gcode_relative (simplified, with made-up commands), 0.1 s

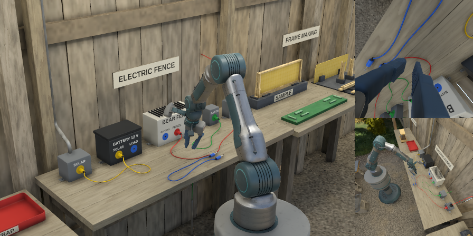R 480 -413 93, 21 -20 -96, 97 11 19, 20. Base. Camera -340 1415 1111, 40 -83 -40, -90 -43 0

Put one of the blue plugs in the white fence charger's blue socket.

G91 G1 X-22.6 Y-14.9 Z-4.7 A0.1 B-0.9 C-5.1 S19.9
